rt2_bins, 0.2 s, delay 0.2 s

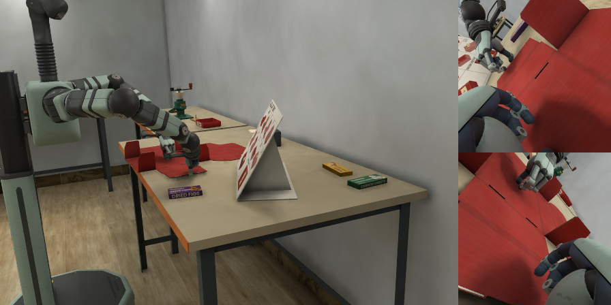R 498 -260 9, 9 21 -97, 40 89 23, 24, tips 14 13 92, 14 61 91, 5 37 63, -9 34 56. L 482 -13 4, 1 -16 -99, -1 99 -16, 20, tips 14 -16 91, 14 -61 91, 5 -36 63, -8 -34 56. Base. Camera -33 -1718 470, 42 87 -25, 90 -44 -5

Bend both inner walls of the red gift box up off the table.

0 126 130 139 127 128 126 234 128 128 128 128 128 128 128 128 128 128 128 128 128 128 128 128 128 128 197 128 128 128 128 128 128 128 128 128 128 128 128 128 128 128
